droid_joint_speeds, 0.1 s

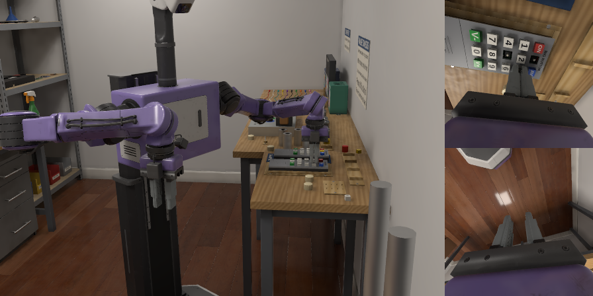R joints 152 80 38 131 66 111 -102, 373 -307 142, 0 0 -100, 92 38 0, 28. L joints 144 115 42 127 -57 -131 9, 345 437 56, 0 0 -100, 84 54 0, 5. Torso joints 673. Base. Camera 1198 -962 589, -66 70 -29, 73 68 -3

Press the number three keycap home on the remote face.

[-0.01, -0.03, 0.01, -0.01, 0.02, -0.02, 0.02, 0.70, 0.03, 0.11, -0.16, -0.02, -0.25, 0.13, -0.15, 0.92, 0.000, 0.000, 0.000, 0.00]
